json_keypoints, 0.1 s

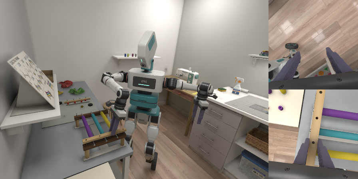R 621 -95 146, 19 -18 -97, -70 -71 0, 25. L 301 451 174, 0 0 -100, 97 26 0, 80. Base. Camera 1283 189 709, -91 -22 -35, -26 96 7
{"right": {"points": [598.7, -72.6, 262.1, 637.2, -78.4, 146.3, 605.5, -110.6, 146.2]}, "left": {"points": [300.9, 451.0, 293.9, 349.2, 463.8, 173.8, 252.1, 438.1, 174.0]}, "base": [0.0, 0.0, 0.000]}

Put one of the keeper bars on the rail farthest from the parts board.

{"right": {"points": [599.5, -72.9, 259.6, 634.6, -82.5, 143.9, 609.8, -107.6, 143.8]}, "left": {"points": [300.9, 451.1, 293.8, 349.3, 463.9, 173.7, 252.1, 438.2, 173.9]}, "base": [0.3, 0.0, 0.000]}
